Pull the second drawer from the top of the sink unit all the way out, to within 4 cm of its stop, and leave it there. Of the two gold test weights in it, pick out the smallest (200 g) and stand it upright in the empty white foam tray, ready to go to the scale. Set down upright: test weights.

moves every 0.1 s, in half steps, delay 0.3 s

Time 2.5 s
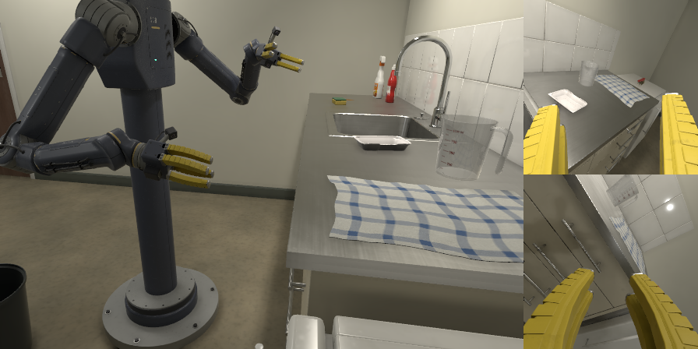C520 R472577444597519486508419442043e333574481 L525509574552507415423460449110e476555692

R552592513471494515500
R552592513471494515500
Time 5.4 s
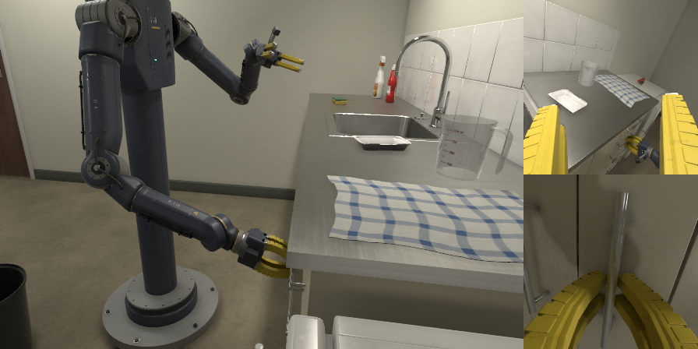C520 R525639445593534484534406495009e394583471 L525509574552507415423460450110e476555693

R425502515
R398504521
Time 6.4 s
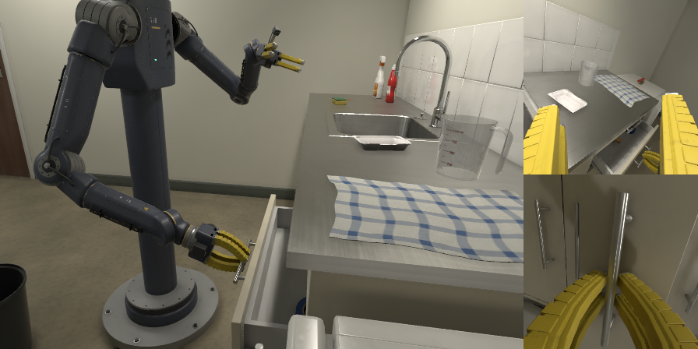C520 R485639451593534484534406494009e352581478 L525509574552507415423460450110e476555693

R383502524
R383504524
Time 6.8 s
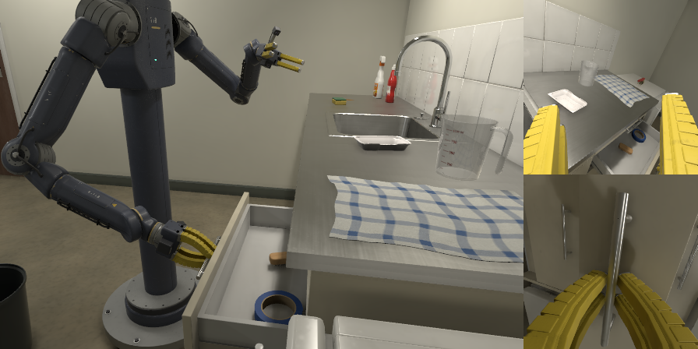C520 R461639455593534484534406494009e332572478 L525509574552507415423460450110e476555693

R384504526e432444503
R387504526e437446504
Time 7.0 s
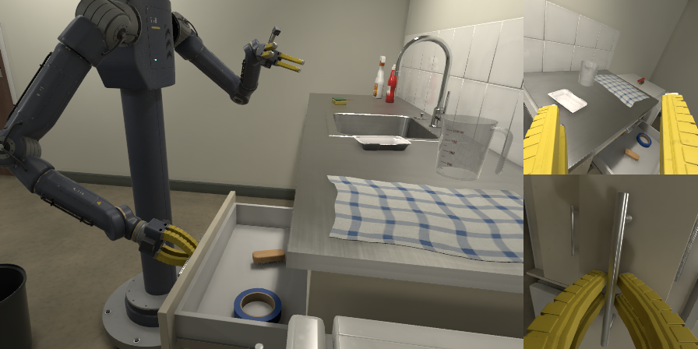C520 R449639457593534484533406494009e324567478 L525509574552507415423460450110e476555693

R392502526e445448504
R407502523e455456504
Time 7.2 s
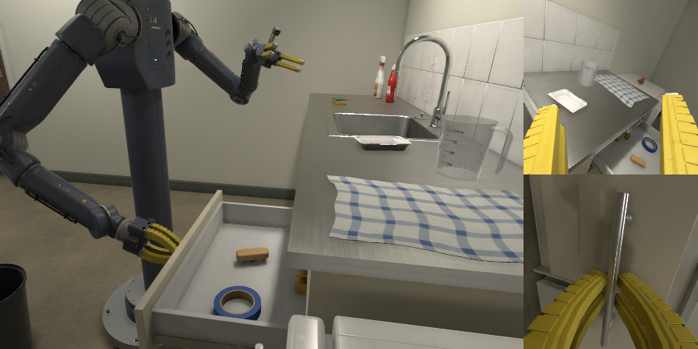C520 R437639459593534484533406495009e317561478 L525509574552507415423460450110e476555693

R424502520e466466507
R448502516e477478506
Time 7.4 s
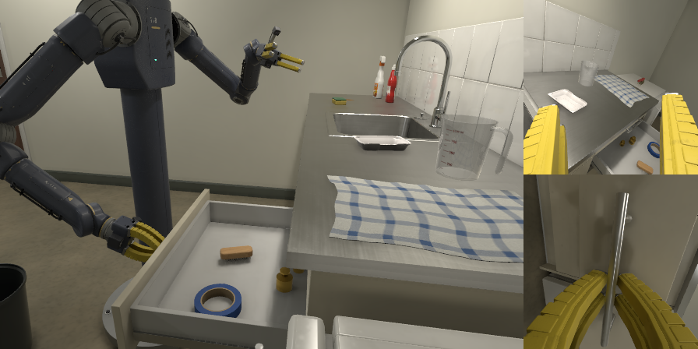C520 R426639461593534484533406495009e311555478 L525509574552507415423460450110e476555693

R466502514e486486505
R481502511e492492503
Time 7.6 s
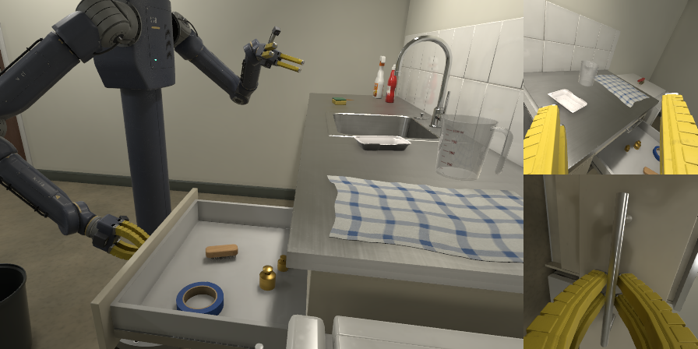C520 R417639462593534484534406495009e307552479 L525509574552507415423460450110e476555693

Re497498502
hold
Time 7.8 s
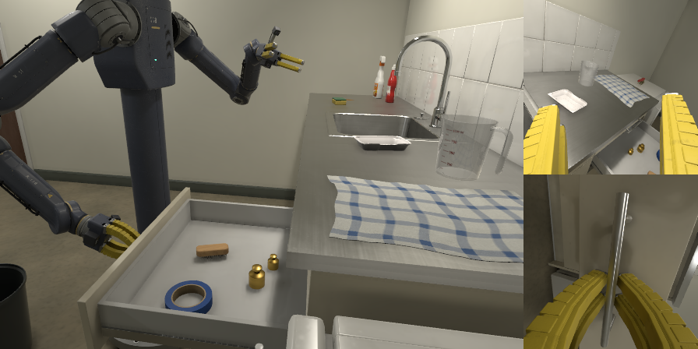C520 R412639463593534484534406495009e305550479 L525509574552507415423460450110e476555693

hold
R494502509
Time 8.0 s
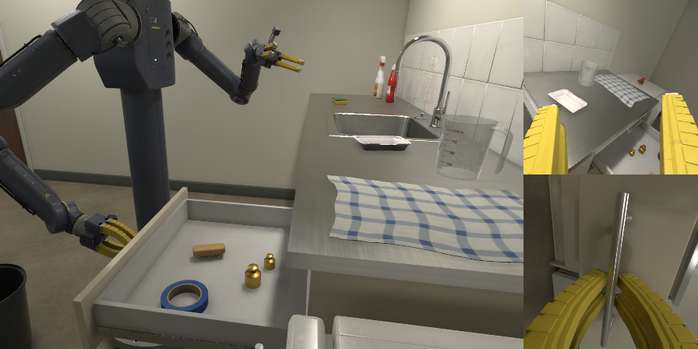C520 R411639463593534484534406495009e305550479 L525509574552507415423460450110e476555693

R490502510
R485502510
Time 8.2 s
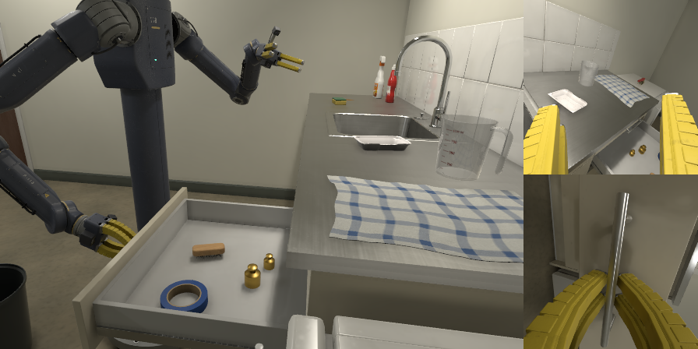C520 R411639463593534484534406495009e305550479 L525509574552507415423460450110e476555693

R483502511
R482502510
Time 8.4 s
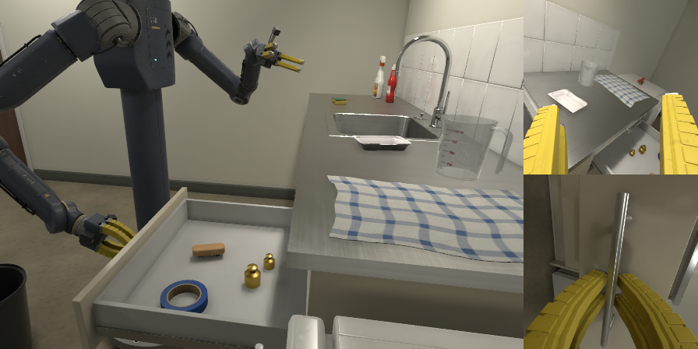C520 R411639463593534484534406495009e305549479 L525509574552507415423460450110e476555693

R483502511
R483502511
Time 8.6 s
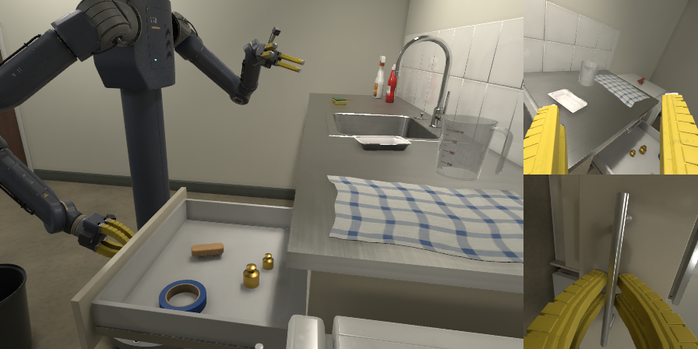C520 R409639463593534484534406495009e305549479 L525509574552507415423460450110e476555693

R483502511
R481502511
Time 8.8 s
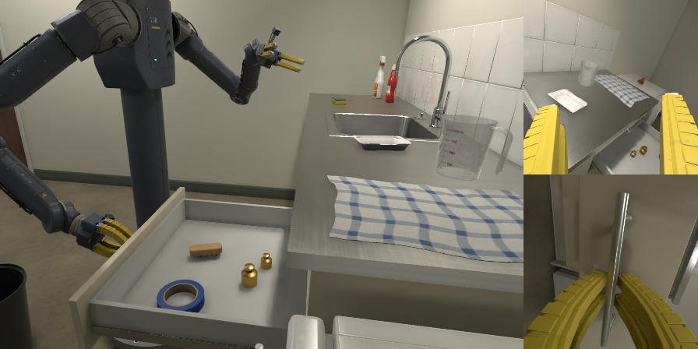C520 R408639463593534484534406495009e304548479 L525509574552507415423460450110e476555693

R477504513
R500500500500500500500
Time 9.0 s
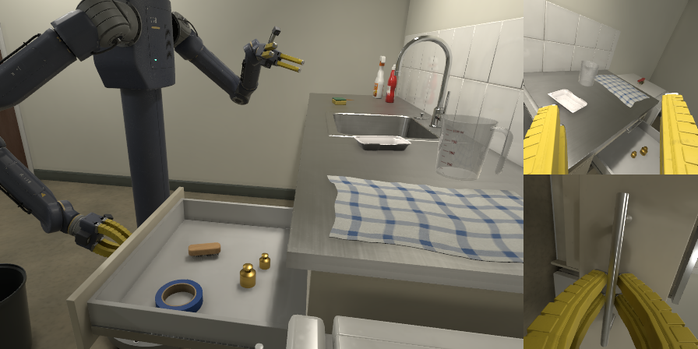C520 R408639464593534484533406495009e304548479 L525509574552507415423460449110e476555693

hold
L500500500
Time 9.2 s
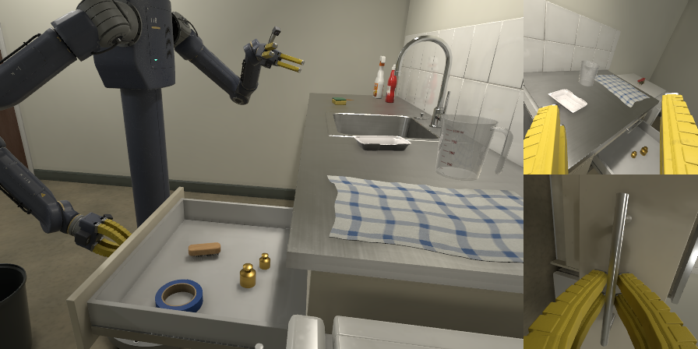C520 R407639464593533484533406495009e304548479 L525509574552507415423460449110e476555693

hold
hold
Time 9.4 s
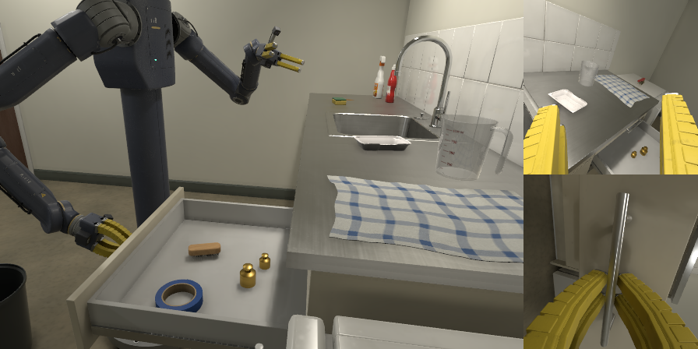C520 R408639464593534484533406495009e304548479 L525509574552507415423460450110e476555693

hold
R500500500
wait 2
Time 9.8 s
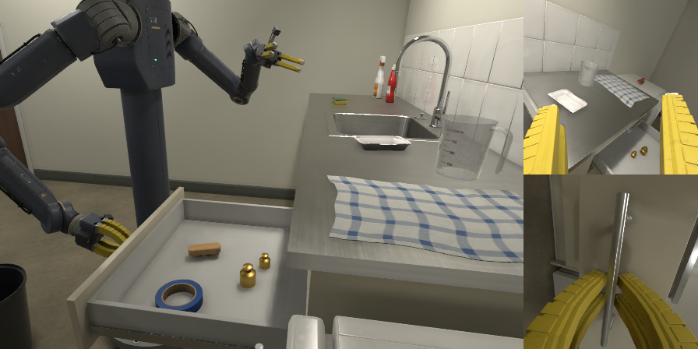C520 R408639464593534484533406495009e304548479 L525509574552507415423460450110e476555693

hold
R500500500500500500534
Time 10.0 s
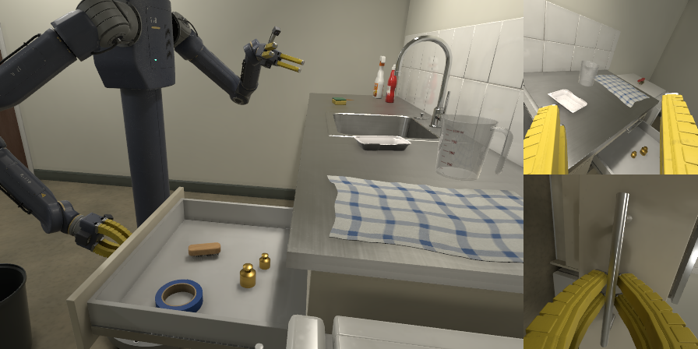C520 R408639463593534484533406495009e304548479 L525509574552507415423460450110e476555693

hold
hold
hold
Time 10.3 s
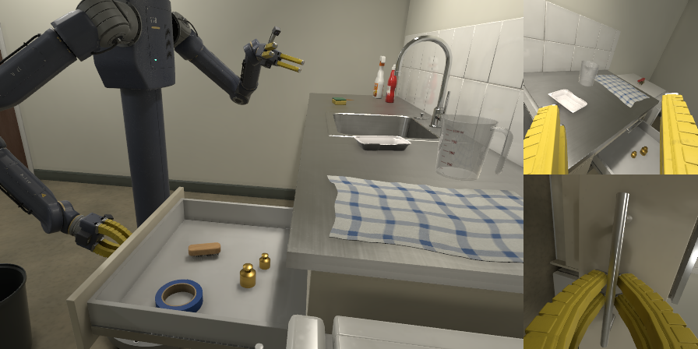C520 R408639463593534484533406495009e304548479 L525509574552507415423460450110e476555693

hold
hold
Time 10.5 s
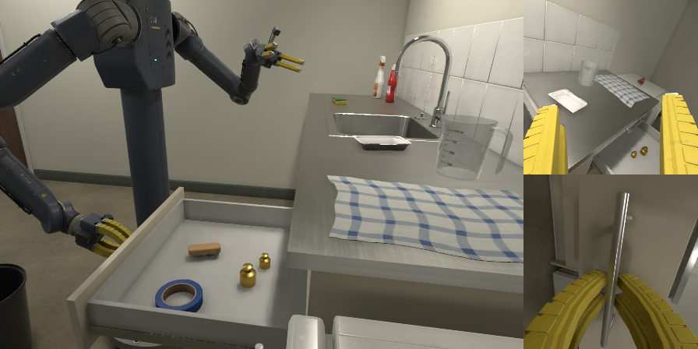C520 R408639463593534483533406495011e304549480 L525509574552507415423460450110e476555693

hold
hold
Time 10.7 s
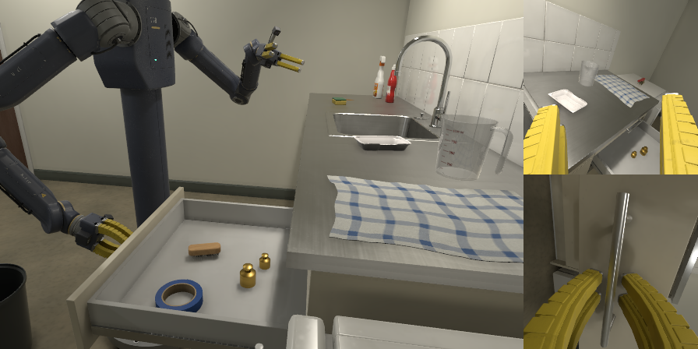C520 R408639463593534484533406495035e304548479 L525509574552507415423460450110e476555693

R497498499
R485494503
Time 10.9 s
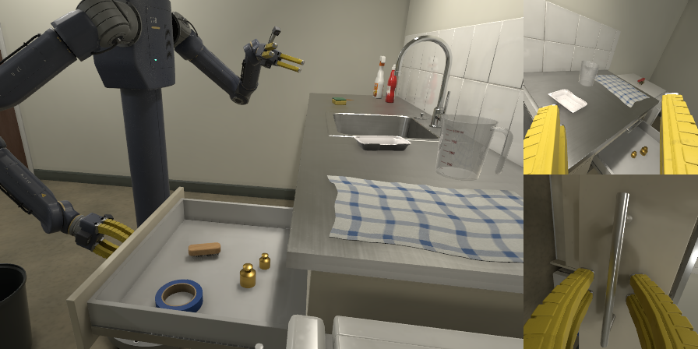C520 R408639463593534484533406495044e304548479 L525509574552507415423460450110e476555693

R473486506
R466472507502504496500
R465460505504508495500
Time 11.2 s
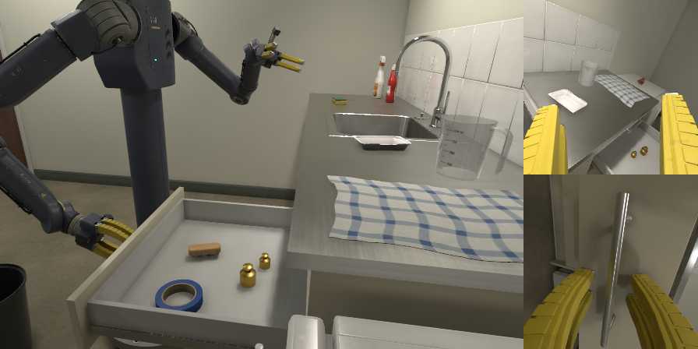C520 R407639463593534484533406495044e303548479 L525509574552507415423460450110e476555693

R476472504502508496500e483474500
Re505484468
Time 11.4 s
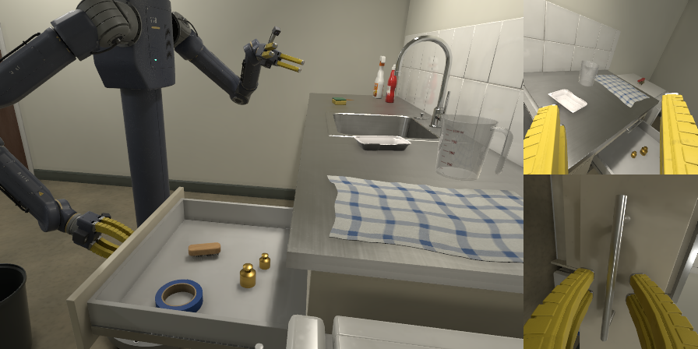C520 R404637464593534483533406494044e301545480 L525509574552507415423460450110e476555693

Re521490449
Re523488445
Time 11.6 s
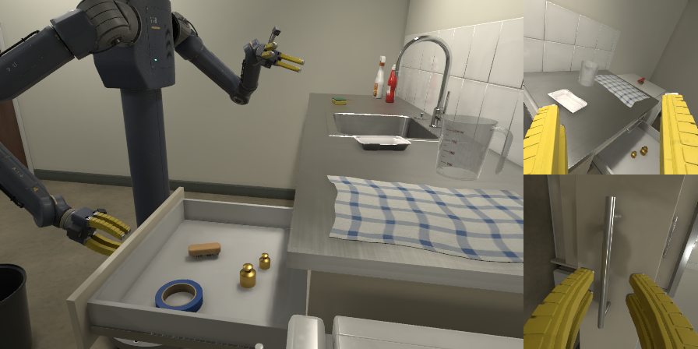C520 R400633465593532481531405492044e298541481 L525509574552507415423460450110e476555693

Re526488446
Re529490444
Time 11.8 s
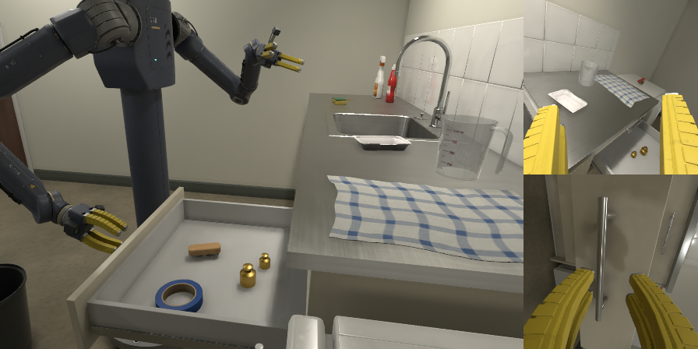C520 R400632465593532480531405492044e300540476 L525509574552507415423460449110e476555693

Re532490444
Re536490446
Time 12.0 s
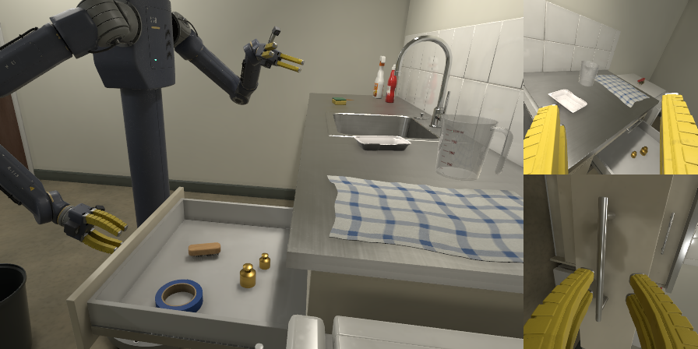C520 R400632465593532480531405492044e303539470 L525509574552507415423460449110e476555693

Re537492448
Re540494448
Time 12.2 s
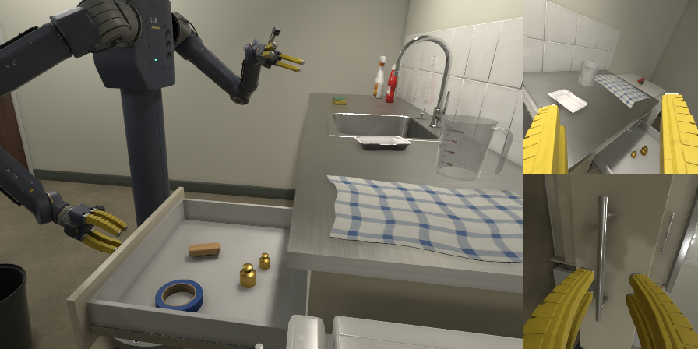C520 R400632465593532480531405492044e306538464 L525509574552507415423460450110e476555693

Re542496452
Re543496456
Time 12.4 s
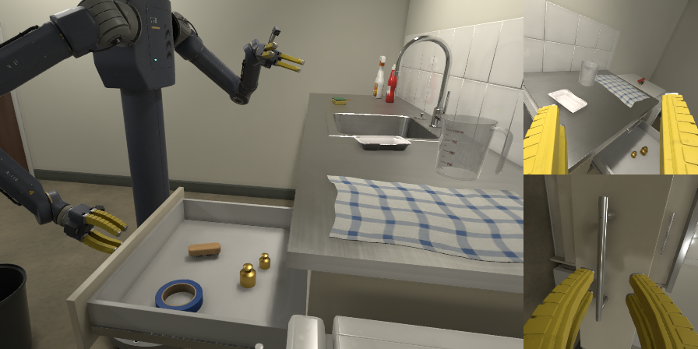C520 R400632465593532480531405492044e310537458 L525509574552507415423460449110e476555693

Re544498458
Re545498460
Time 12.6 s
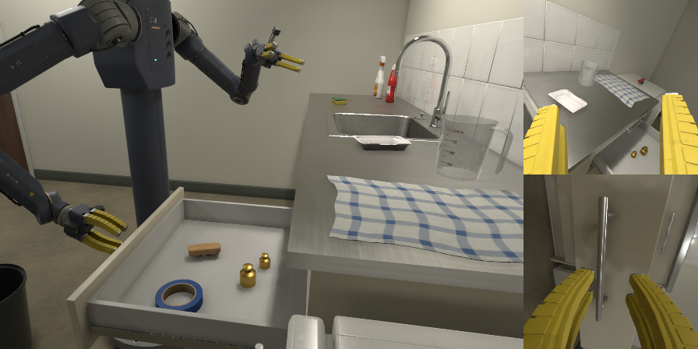C520 R400632465593532480531405492044e315536453 L525509574552507415423460449110e476555693

Re546500464
Re545502467
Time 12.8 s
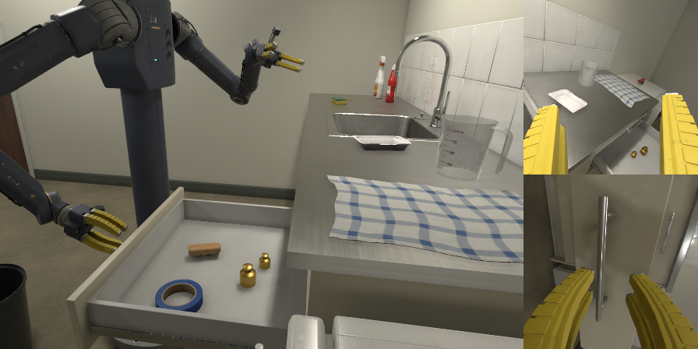C520 R400632465593532480531405492044e320536449 L525509574552507415423460449110e476555693

Re545502469
R502500499500500500508e544502472
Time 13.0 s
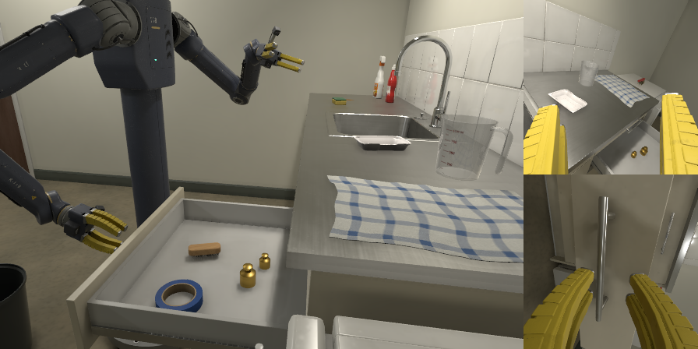C520 R400632465593532480531405492044e324536445 L525509574552507415423460449110e476555693

R498486501504508495500e523502487
R496466501508520487500
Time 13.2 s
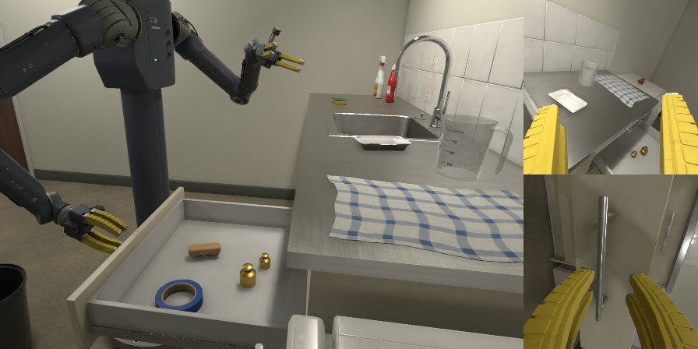C520 R400632465593531480530405492044e329536442 L525509574552507415423460449110e476555693

R496452501512528482500e479500515
R499450498514530481500e477502516
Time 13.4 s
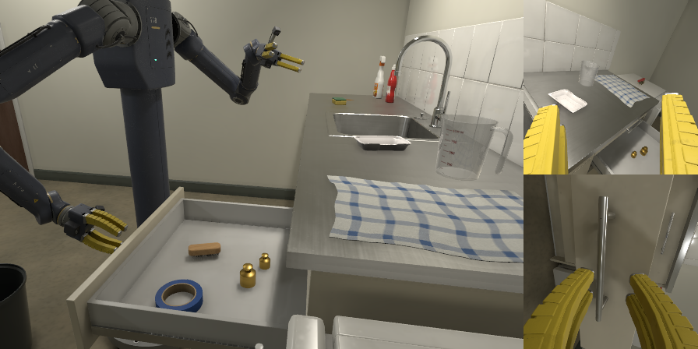C520 R400632465593531479530405492044e332537440 L525509574552507415423460449110e476555693

R505450497511530480500
R508452497513530479500
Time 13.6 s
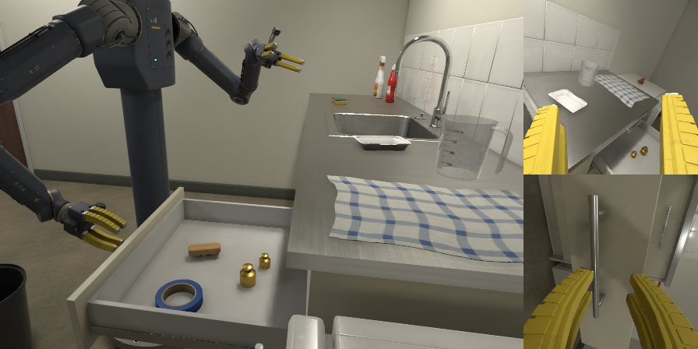C520 R399628465592527472524404485053e330536441 L525509574552507415423460450110e476555693

R512454497511530478500
R518458498511530478500
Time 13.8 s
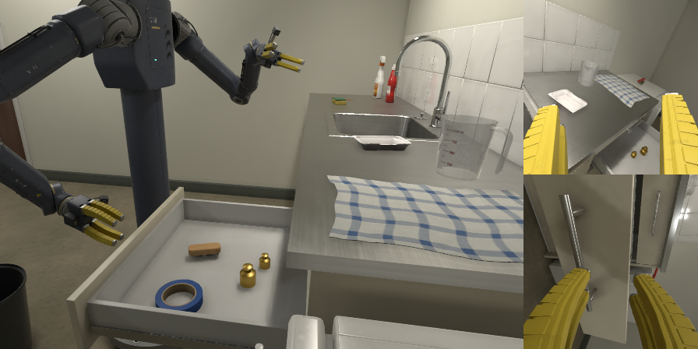C520 R400622464590523464516404478053e327537443 L525509574552507415423460450110e476555693

R523462499513528477500
R529468497514528478500
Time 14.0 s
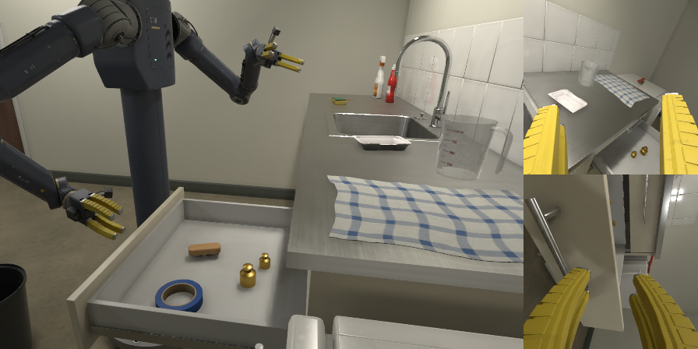C520 R400617464587518455506404472053e324538446 L525509574552507415423460450110e476555693

R535474498514528478500
R538478498515528480500
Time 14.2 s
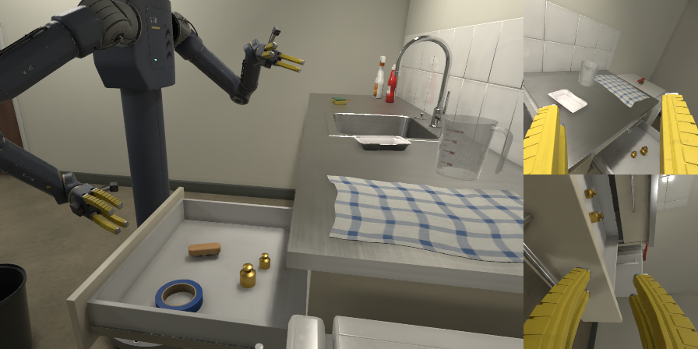C520 R403613464583514446495405468053e322540450 L525509574552507415423460450110e476555693

R542484498515526480500
R545490498518526480500
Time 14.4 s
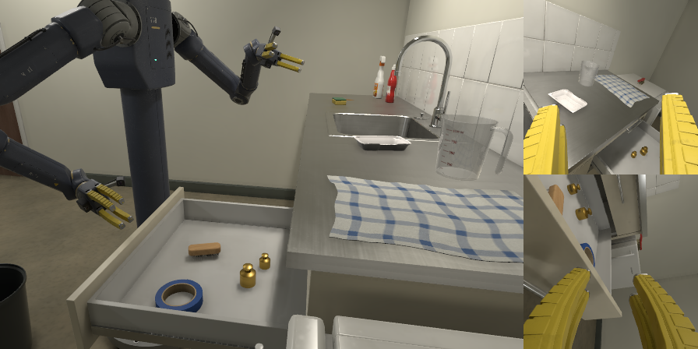C520 R406610463578511438484408464053e320544454 L525509574552507415423460450110e476555693

R546496500518526480500
R546500500518524480500
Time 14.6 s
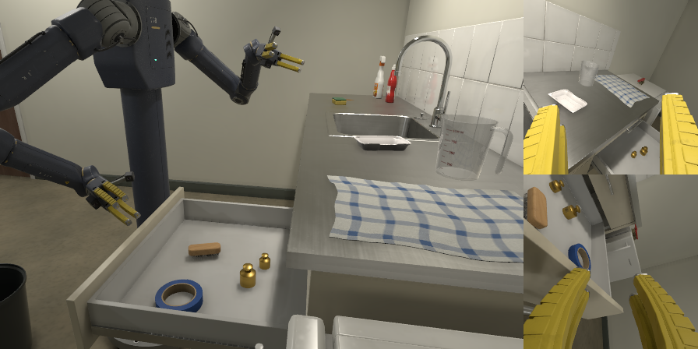C520 R410607463572509431473412461053e320549459 L525509574552507415423460450110e476555693

R549504501521524481500
R550506499525524483500e531554545
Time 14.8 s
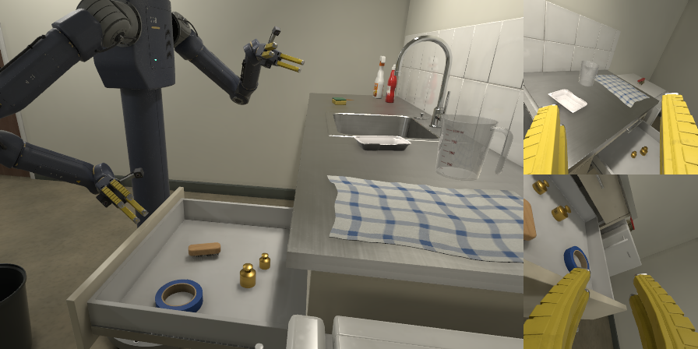C520 R415607463565509425463417458053e321555465 L525509574552507415423460450110e476555693

R553508500526522485500
R555508499527522486500
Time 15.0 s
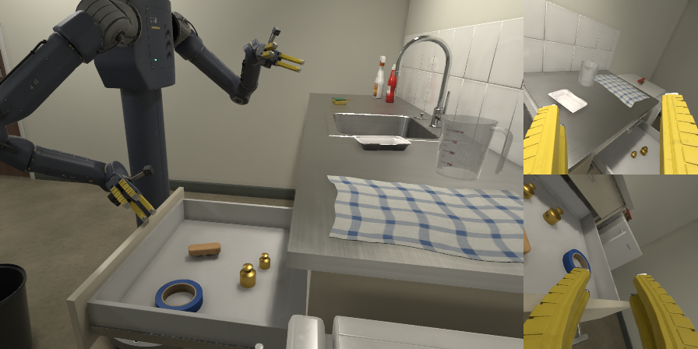C520 R420607463559510420453423456053e323561471 L525509574552507415423460450110e476555693

R554508502527520486500
R557508502530520487500
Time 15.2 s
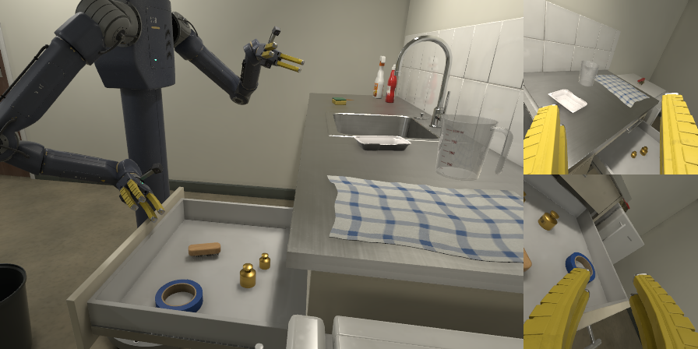C520 R426607463552514416444431454053e327567475 L525509574552507415423460449110e476555693

R562508501531518489500
R564508502532516490500
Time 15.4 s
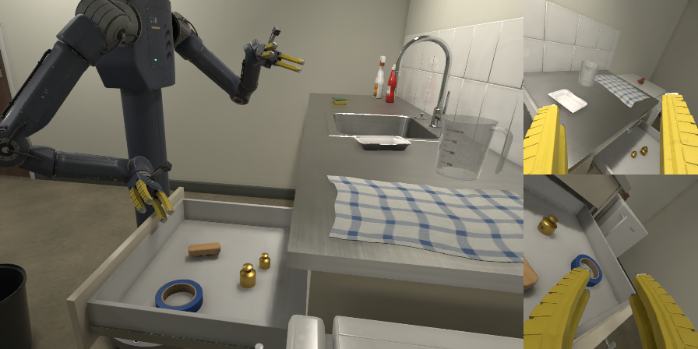C520 R432608463546520413437438452053e331573481 L525509574552507415423460449110e476555693

R566510501532514490500
R567512503535510491500
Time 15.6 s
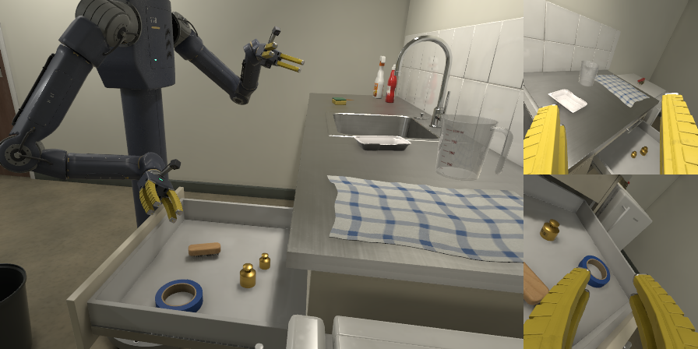C520 R438609463541527413431447451053e336578486 L525509574552507415423460449110e476555693

R573512504536508492500
R574510502537506494500
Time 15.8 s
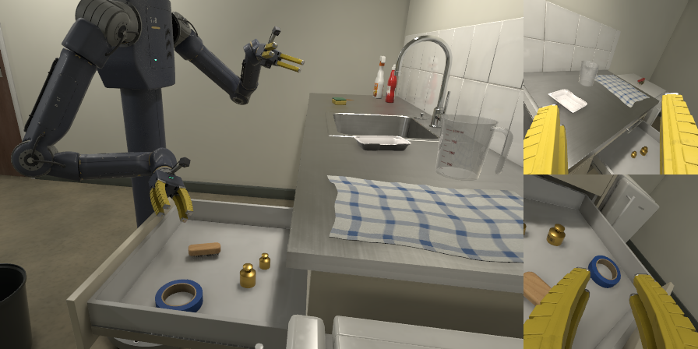C520 R445610463537536414426455449053e343583490 L525509574552507415423460449110e476555693

R576510501538502498500
R578512500537498501500
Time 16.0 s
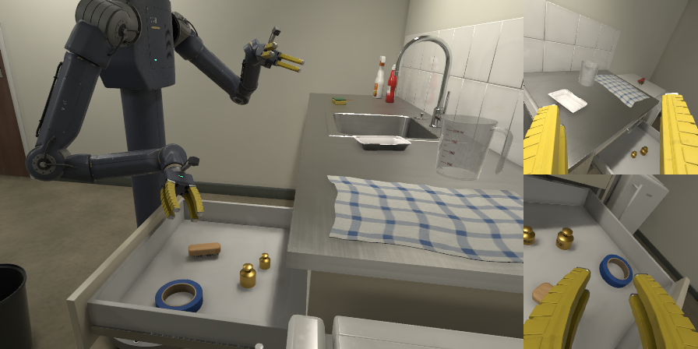C520 R452612464535546418423465447053e350586494 L525509574552507415423460449110e476555693

R580516501537496501500
R579520499537494501500
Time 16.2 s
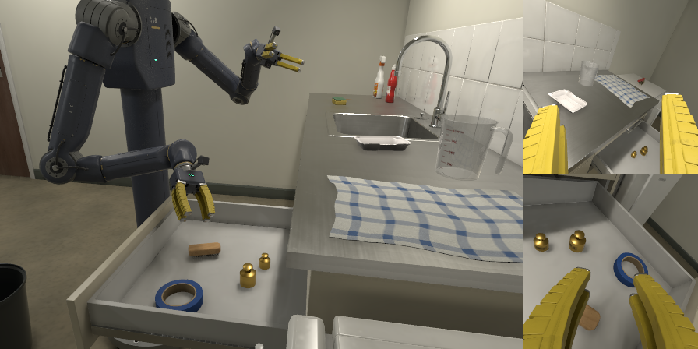C520 R461613464534556425421473445053e358589496 L525509574552507415423460449110e476555693

R574522495537490504500
R570526493536486507500
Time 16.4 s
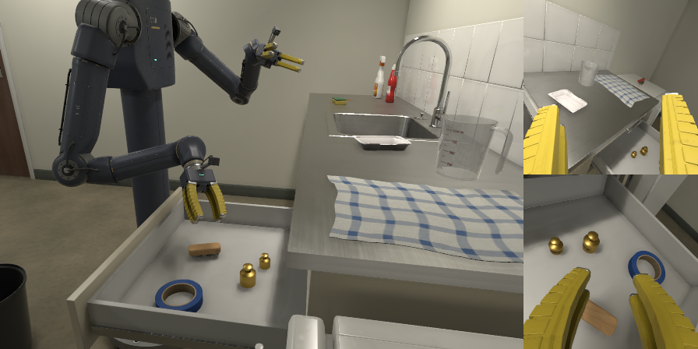C520 R469614464534566433422481441053e367591496 L525509574552507415423460449110e476555693

R568528490532486507500
R570532486528490505500
